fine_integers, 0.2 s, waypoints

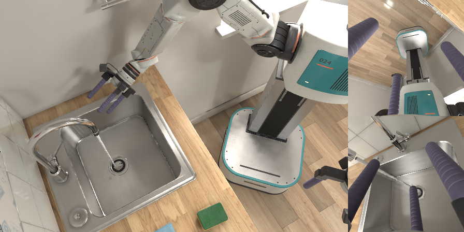R 414 -769 337, 79 -47 -39, -42 -88 21, 88. L 565 -19 533, 0 0 -100, 0 -100 0, 116. Camera 841 -357 1276, -44 -13 -89, -29 96 0
41388,-76906,33662,22950,-3575,14224,8847,56482,-1873,53263,-31396,-12,27,11600

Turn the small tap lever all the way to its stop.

39970,-75843,34555,23226,-3609,13914,11484,56583,-1895,53202,-31389,-12,24,11600
